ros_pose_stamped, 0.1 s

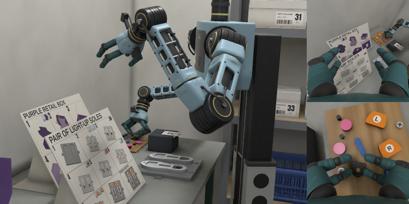R 338 -434 23, 27 44 -86, 86 -52 0, 22, tips 19 -19 109, 19 19 109, -19 19 109, -19 -20 109. L 411 198 454, 44 -69 -57, -85 -53 0, 85, tips 19 51 131, 19 -51 131, -19 -51 131, -19 51 131. Base. Camera 383 1580 592, -7 -98 -19, -100 6 3
right_pose: {position: {x: 0.3382, y: -0.4337, z: 0.0233}, orientation: {x: -0.839, y: -0.473, z: -0.233, w: 0.132}}
right_gripper: {position: 0.0225}
right_thumb: {thumb_x: 0.0186, thumb_y: -0.0192, thumb_z: 0.1090}
right_index: {index_x: 0.0186, index_y: 0.0195, index_z: 0.1091}
right_middle: {middle_x: -0.0186, middle_y: 0.0192, middle_z: 0.1089}
right_ring: {ring_x: -0.0186, ring_y: -0.0196, ring_z: 0.1090}
left_pose: {position: {x: 0.4115, y: 0.1977, z: 0.4544}, orientation: {x: 0.776, y: -0.429, z: 0.404, w: 0.224}}
left_gripper: {position: 0.0854}
left_thumb: {thumb_x: 0.0186, thumb_y: 0.0509, thumb_z: 0.1311}
left_index: {index_x: 0.0186, index_y: -0.0507, index_z: 0.1311}
left_middle: {middle_x: -0.0186, middle_y: -0.0514, middle_z: 0.1308}
left_ring: {ring_x: -0.0186, ring_y: 0.0512, ring_z: 0.1311}
base: {forward: 0.0000, left: 0.0000, turn_left: 0.000}

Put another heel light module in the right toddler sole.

right_pose: {position: {x: 0.3382, y: -0.4336, z: 0.0197}, orientation: {x: -0.839, y: -0.474, z: -0.232, w: 0.132}}
right_gripper: {position: 0.0130}
right_thumb: {thumb_x: 0.0186, thumb_y: -0.0149, thumb_z: 0.1090}
right_index: {index_x: 0.0186, index_y: 0.0150, index_z: 0.1091}
right_middle: {middle_x: -0.0186, middle_y: 0.0148, middle_z: 0.1089}
right_ring: {ring_x: -0.0186, ring_y: -0.0151, ring_z: 0.1090}
left_pose: {position: {x: 0.4118, y: 0.1977, z: 0.4543}, orientation: {x: 0.776, y: -0.429, z: 0.404, w: 0.224}}
left_gripper: {position: 0.0857}
left_thumb: {thumb_x: 0.0186, thumb_y: 0.0510, thumb_z: 0.1311}
left_index: {index_x: 0.0186, index_y: -0.0509, index_z: 0.1311}
left_middle: {middle_x: -0.0186, middle_y: -0.0517, middle_z: 0.1310}
base: {forward: 0.0002, left: -0.0001, turn_left: 0.000}
